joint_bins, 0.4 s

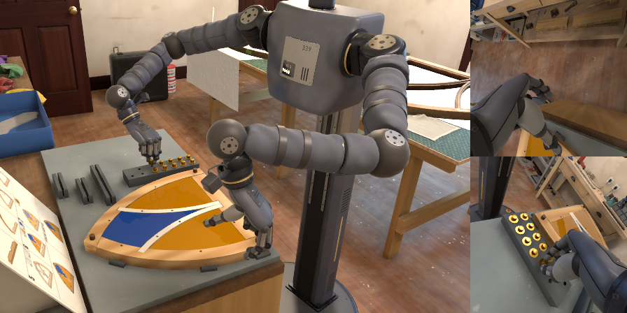R joints 47 64 -67 89 113 -73 -97, 420 -314 75, -1 3 -100, -31 95 3, 0, tips 15 35 124, 16 57 125, 6 44 69, -10 40 61, -21 39 55. L joints 67 38 -61 78 62 -115 154, 585 290 201, 18 -29 -94, 49 -80 34, 83, tips 4 25 116, 21 -73 126, 2 -74 126, -10 -40 67, -22 -39 60. Torso joints 829. Base. Camera 1041 787 761, -59 -66 -47, -76 65 3

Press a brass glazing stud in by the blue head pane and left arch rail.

137 126 133 135 127 125 149 0 128 128 128 128 128 128 128 128 126 128 129 126 128 128 126 128 128 128 128 128 128 128 220 128 128 128 128 128 128 128 128 128 128 128 128 128 128 128 128 128 128 128
